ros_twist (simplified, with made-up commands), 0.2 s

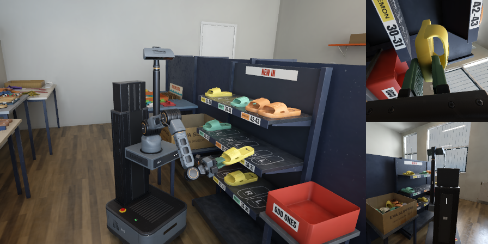R 625 -3 821, 42 88 21, -8 -20 98, 17. Base. Camera 1208 -1053 1375, -61 74 -27, 77 64 3

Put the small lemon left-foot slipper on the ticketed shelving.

twist: {linear: {x: 0.006, y: 0.012, z: -0.007}, angular: {x: 0.00, y: 0.00, z: 0.00}}
gripper: {position: 0.000}
cmd_vel: {linear: {x: 0.000, y: 0.000}, angular: {z: 0.00}}
